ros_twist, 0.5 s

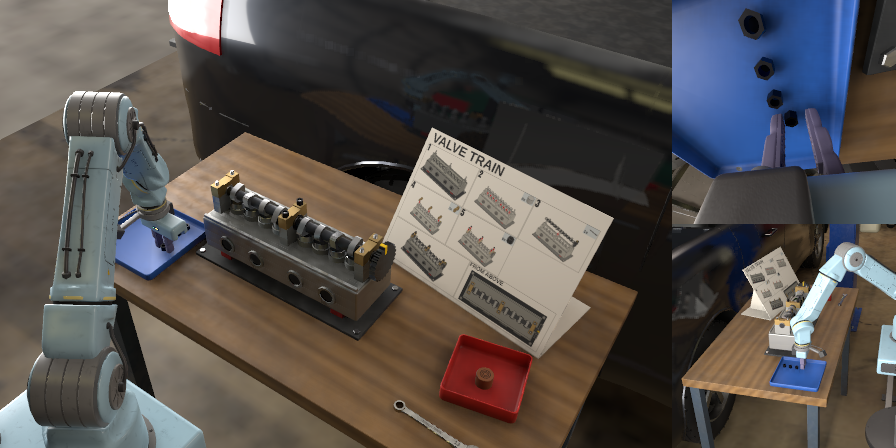R 486 314 20, 0 0 -100, 0 -100 0, 22. Base. Camera -224 -666 1030, 63 44 -64, 57 -82 0

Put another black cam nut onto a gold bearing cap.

twist: {linear: {x: -0.002, y: -0.001, z: 0.000}, angular: {x: 0.00, y: 0.00, z: 0.00}}
gripper: {position: 0.000}
cmd_vel: {linear: {x: 0.000, y: 0.000}, angular: {z: 0.000}}
